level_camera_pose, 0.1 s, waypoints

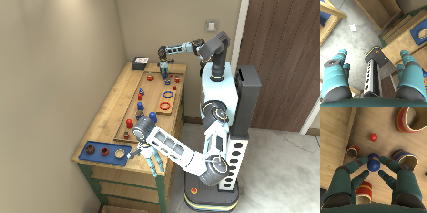R -43 1080 1567, 0 100 -1, 24 -1 -97, 23, tips 19 -20 131, 19 20 131, -19 18 131, -19 -18 131. L -106 828 540, 0 100 0, -59 0 81, 112, tips 19 66 131, 19 -66 131, -19 -66 131, -19 66 131. Base. Camera 1139, -5 68 73, 100 7 0
R489770642500600499524499403023t500500500i500500500m500500500r500500500 L474707385500600500441500581112t500500500i500500500m500500500r500500500 B500500500

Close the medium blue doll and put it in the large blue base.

R490773642500600499524499403009t500508500i500493500m500493500r500507500 L474707385500600500441501580112
